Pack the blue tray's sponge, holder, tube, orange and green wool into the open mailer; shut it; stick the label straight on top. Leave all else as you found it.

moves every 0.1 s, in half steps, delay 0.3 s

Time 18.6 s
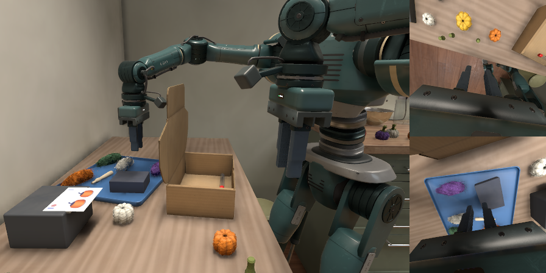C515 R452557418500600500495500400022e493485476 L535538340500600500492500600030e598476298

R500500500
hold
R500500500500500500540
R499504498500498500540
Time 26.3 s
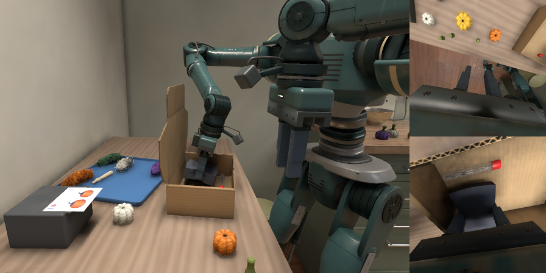C515 R499577424478597502491500400054e493488486 L535538340500600500492500600030e598476298

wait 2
R498500501500500500526
hold
R500500500
hold
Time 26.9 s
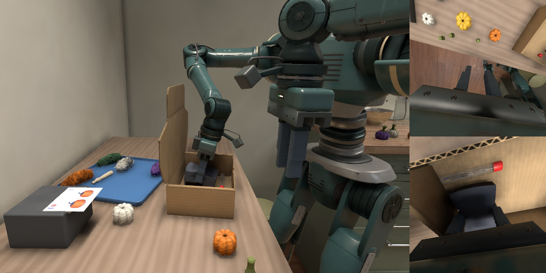C515 R499578424478597502491500400054e492488485 L535538340500600500492500600030e598476298

hold
hold
R500498500
R500484500
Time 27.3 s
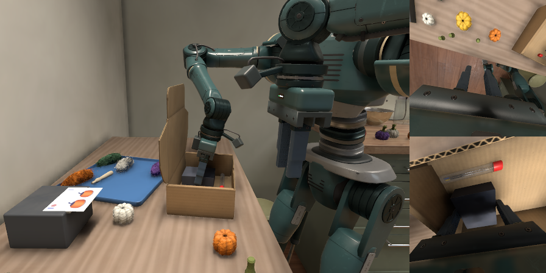C515 R499578424478597502491500400080e492488485 L535538340500600500492500600030e598476298

R500466500
R500440503
R500420507499502498500e506446525
R503420525498512497500
R507430547498520494500
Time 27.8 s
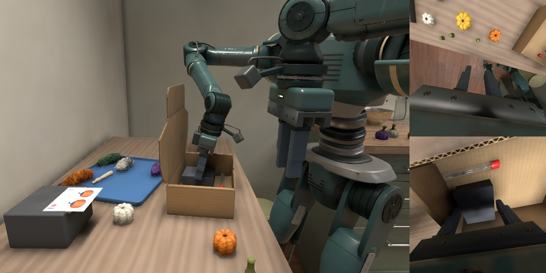C515 R499571424478597502491500400080e493484488 L535538340500600500492500600030e598476298

R511446573496530488500
R514462591495538486500
R516468600495542486500
R516468600495542486500
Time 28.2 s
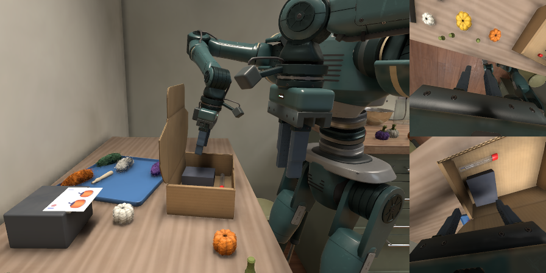C515 R501555434483599503477498403080e496475502 L535538340500600500492500600030e598477298

R514468601494542485500
R511472596494542485500
R493478582494542485500
R469486560493542488500
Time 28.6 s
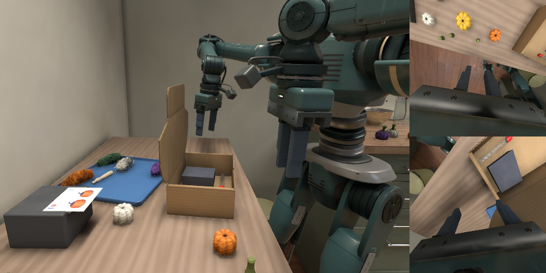C515 R504548457494600501447498415080e510477529 L535538340500600500492500600030e598477298

R439498525490542490500e520504517
R418510493489542491500e483490483
R409516470490542493500
R407518457488542494500
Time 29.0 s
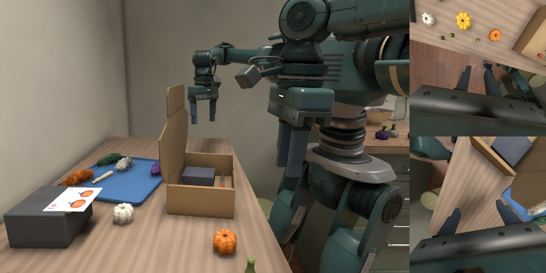C515 R498545469504600494423499437080e523481542 L535538340500600500492500600030e598476298

R407520451486542495500
R406522449486542498500
R405522448484542499500
R408520448486542501500e460506448
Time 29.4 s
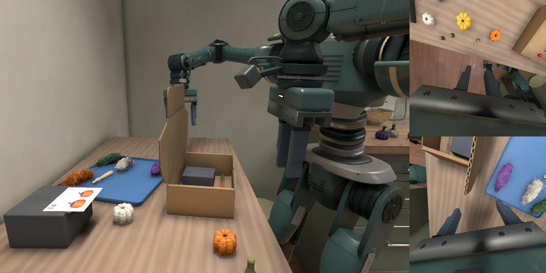C515 R477548461506598483406500465080e513479533 L535538340500600500492500600030e598477298

R408520448484542502500e463504445
R408522448484542502500e467512445
R407522451485542503500
R406518449485540503500
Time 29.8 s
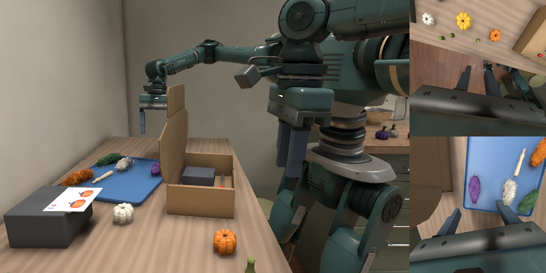C515 R457552449500595470400499497080e504480521 L535538340500600500492500600030e598476298

R412518450487534502500
R420518454491524501500
R440516465495514504500
R461510477
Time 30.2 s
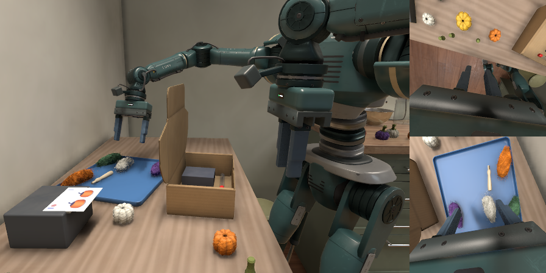C515 R436557438490592461404500527080e497486507 L535538340500600500492500600030e598477298

R482504489
R496502495500500500500
hold
hold
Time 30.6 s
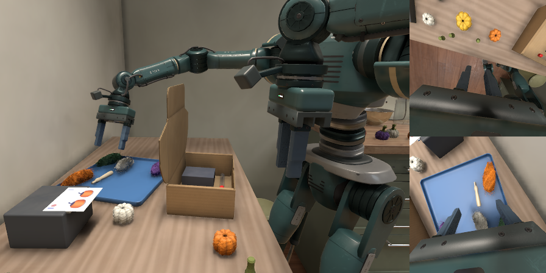C515 R427559433486591460405500533080e494490497 L535538340500600500492500600030e598477298

R500506497500500500460
R498512494500502500460
R496520488500502500460
R495524484500500500464
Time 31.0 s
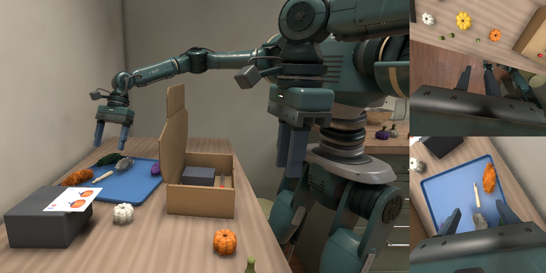C515 R427559433486591460406500533075e494491496 L535538340500600500492500600030e598477298

R496526481500500500500
R496526481500502500500
R496532481
R497542482
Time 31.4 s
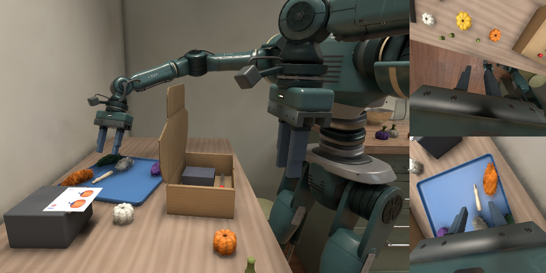C515 R426565429486591460406500533039e493494492 L535538340500600500492500600030e598477298

R495552484
R495558489
R497546492
R500526497
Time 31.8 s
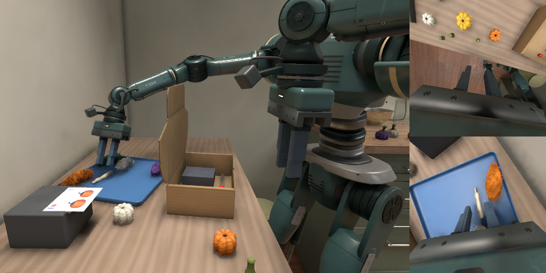C515 R425574425486591460406501534030e493500485 L535538340500600500492500600030e598477298

R500510500
hold
hold
R500500500501500502480
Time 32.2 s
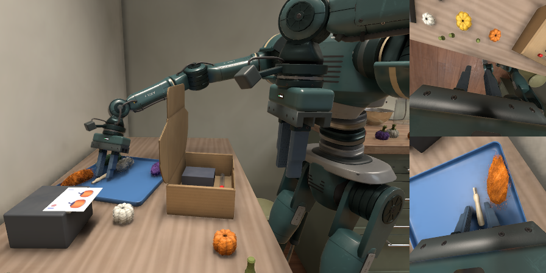C515 R425581424486591460406500534030e494505481 L535538340500600500492500600030e598477298

hold
hold
hold
R500500500
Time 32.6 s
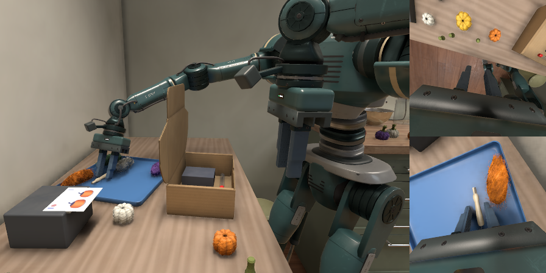C515 R425581424485591461406500534020e494505481 L535538340500600500492500600030e598477298

hold
R500498500500500500497
R500490500500500500497
R500478500500502500497
R502456506499502498497
R504436512499500498497
